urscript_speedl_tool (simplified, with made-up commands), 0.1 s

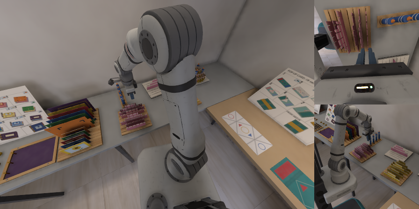R -166 519 464, 0 100 1, -36 -1 93, 10. Camera 1482, 0 79 61, 100 0 0

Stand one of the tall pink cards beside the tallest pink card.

speedl(in_tool([0.068, -0.054, 0.065, 0.02, 0.00, 0.03]), a=5)
rq_move(231)
